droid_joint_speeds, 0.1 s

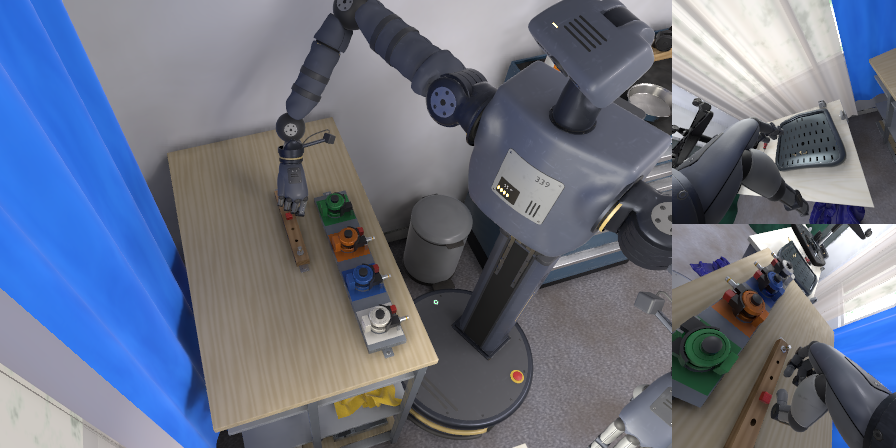R joints 18 101 -63 106 141 -26 -103, 343 -466 87, 14 -15 -98, 45 89 -7, 10, tips 17 28 106, 18 63 107, 6 44 73, -10 40 65, -21 39 59. L joints 78 96 -47 134 90 -83 39, 380 360 407, 0 0 -100, -100 0 0, 96, tips 15 12 123, 21 -106 124, 4 -106 125, -13 -107 122, -28 -104 102. Torso joints 856. Base. Camera 809 235 1199, -38 -43 -82, -75 66 0

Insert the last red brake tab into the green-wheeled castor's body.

[0.05, -0.68, 0.29, -1.08, -0.14, -1.22, 0.14, 0.89, 0.010, -0.007, 0.012, 0.001, 0.016, 0.010, 0.000, 0.000, 0.012, 0.000, -0.002, 0.011, 0.000, 0.000, 0.000, 0.00, -0.02, 0.01, 0.00, -0.01, -0.02, 0.02, 0.00, 0.000, 0.000, 0.000, 0.000, 0.000, 0.000, 0.000, 0.000, 0.000, 0.000, 0.000, 0.000, 0.000, 0.000, 0.000, 0.001, 0.000, 0.000, 0.00]
